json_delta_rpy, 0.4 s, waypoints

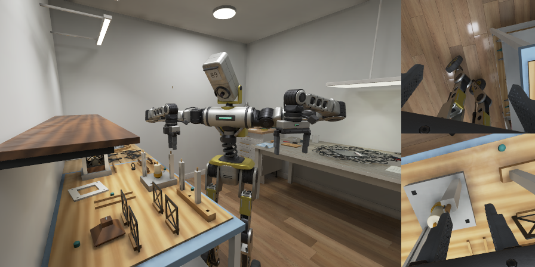R 304 -241 244, 0 0 -100, 50 87 0, 43. L 327 350 291, 0 0 -100, 56 -83 0, 110. Base. Camera 1116 346 486, -88 -44 -17, -45 89 -1

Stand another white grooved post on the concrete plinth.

{"right": {"position": {"x": 80.1, "y": 128.7, "z": 18.5}, "rotation": {"roll": -0.1, "pitch": 0.1, "yaw": 0.0}, "grip": 0.41}, "left": {"position": {"x": 0.6, "y": 0.5, "z": -0.4}, "rotation": {"roll": -0.1, "pitch": 0.0, "yaw": 0.0}}}
